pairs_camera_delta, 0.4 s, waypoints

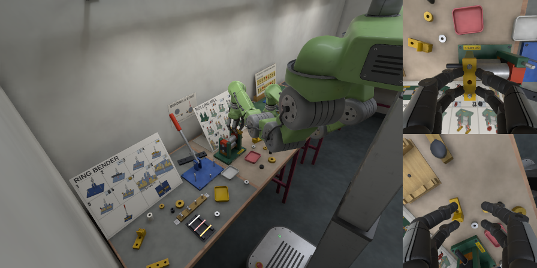R 408 -27 1255, 7 81 58, 27 54 -79, 39, tips 18 -27 146, 18 27 146, -18 28 147, -18 -27 146. L 203 -27 1198, 7 82 58, -73 44 -53, 16, tips 18 15 146, 18 -17 146, -18 -16 146, -18 16 146. Base. Camera 841, -7 -81 -58

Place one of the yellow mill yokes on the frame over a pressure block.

R: position x=+0 y=+0 z=+0 rotation rx=+0.1 ry=+0.0 rz=+0.0 grip=-1 thumb thumb_x=+0 thumb_y=+0 thumb_z=+0 index index_x=+0 index_y=+0 index_z=+0 middle middle_x=+0 middle_y=+0 middle_z=-1 ring ring_x=+0 ring_y=+0 ring_z=+0 | L: position x=+1 y=+7 z=+5 rotation rx=+0.1 ry=+0.0 rz=+0.0 grip=-14 thumb thumb_x=+0 thumb_y=-19 thumb_z=-9 index index_x=+0 index_y=+28 index_z=-14 middle middle_x=+0 middle_y=+26 middle_z=-13 ring ring_x=+0 ring_y=-26 ring_z=-12 | base forward=-1 left=+0 turn_left=+0.0
